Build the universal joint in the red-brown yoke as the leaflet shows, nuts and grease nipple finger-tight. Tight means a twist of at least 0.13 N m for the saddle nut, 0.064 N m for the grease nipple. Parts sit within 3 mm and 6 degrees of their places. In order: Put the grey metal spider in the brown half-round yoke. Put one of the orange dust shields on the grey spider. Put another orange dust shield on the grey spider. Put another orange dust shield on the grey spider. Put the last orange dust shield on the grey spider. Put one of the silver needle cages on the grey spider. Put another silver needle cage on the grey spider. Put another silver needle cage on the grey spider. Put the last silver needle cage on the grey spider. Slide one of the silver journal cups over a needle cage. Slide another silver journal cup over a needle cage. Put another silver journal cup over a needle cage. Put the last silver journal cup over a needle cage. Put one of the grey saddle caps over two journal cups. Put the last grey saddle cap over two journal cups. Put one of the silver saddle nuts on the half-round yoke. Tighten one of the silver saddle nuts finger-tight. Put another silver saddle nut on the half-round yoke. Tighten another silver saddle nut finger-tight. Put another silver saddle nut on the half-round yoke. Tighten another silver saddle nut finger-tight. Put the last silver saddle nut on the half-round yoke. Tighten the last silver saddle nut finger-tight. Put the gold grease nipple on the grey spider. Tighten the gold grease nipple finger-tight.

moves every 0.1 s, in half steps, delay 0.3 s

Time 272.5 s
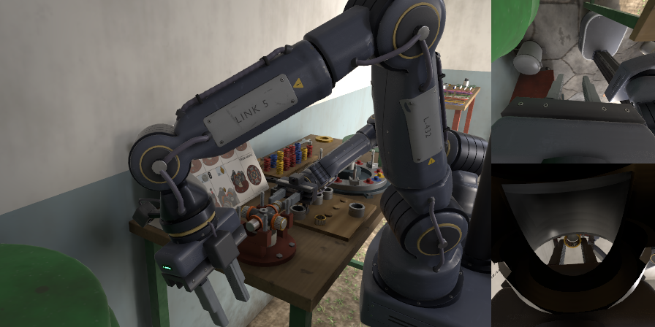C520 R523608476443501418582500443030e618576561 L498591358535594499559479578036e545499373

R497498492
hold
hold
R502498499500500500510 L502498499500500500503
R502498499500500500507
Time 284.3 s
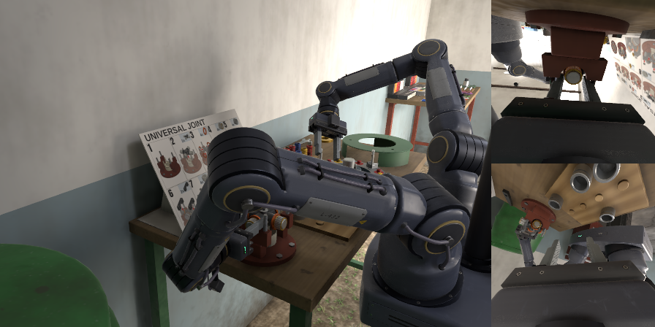C520 R564590521489567427593533517052e640520544 L508608455557499582418500557037e502545370

R509534520531512487500 L493494486
R511556532553522477500 L486486479
R514570540568530472500 L485482476
R516578545577534473500 L488484479
R514576540571532479500 L493488487
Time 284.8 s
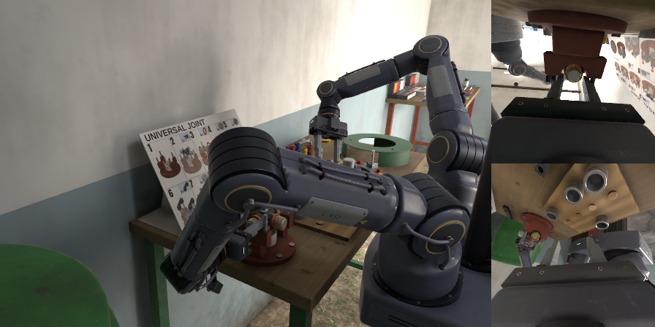C520 R565595524490578438596524515052e639518542 L507607453557499582418501557037e503544369

R511572530559528486500e455486480
R507558519542520492500e458498494
R505538509522512496500e471504502
R503518503510504499500 L504498499
hold
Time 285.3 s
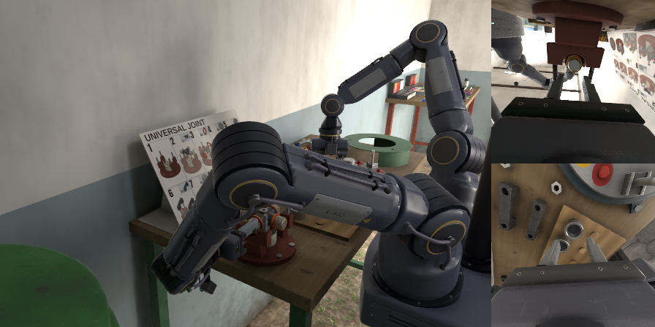C520 R567615533499600493600500495052e631508532 L504604449557499582418501557037e504542368

R502502499
hold
hold
hold
R503498501
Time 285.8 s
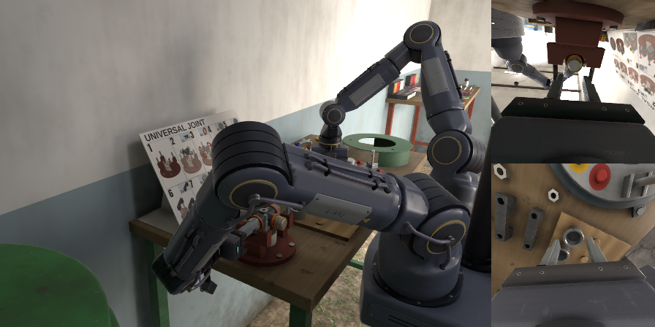C520 R568619534500600500600500492052e627509532 L504604449557499582418501557037e504542368

R503498503
R503498503
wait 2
R502506499
R502512499
R502522499
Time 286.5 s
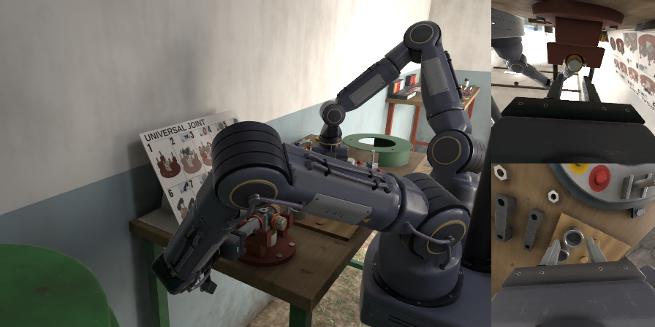C520 R568618534500600500600500492052e627509532 L504604449557499582418501557037e504542368

R502526499500502500500
R504522499
R502512499
R502506499
hold
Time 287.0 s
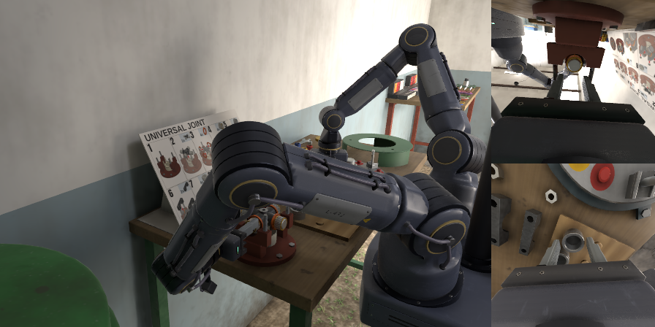C520 R568623534500600500600500492052e625510534 L504604449557499582418501557037e504542368

hold
hold
R502498499500500500460 L502498499500500500517
R502498499500500500460
R502498499501500502460
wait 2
R502500499500500500490
R502500499500500500490
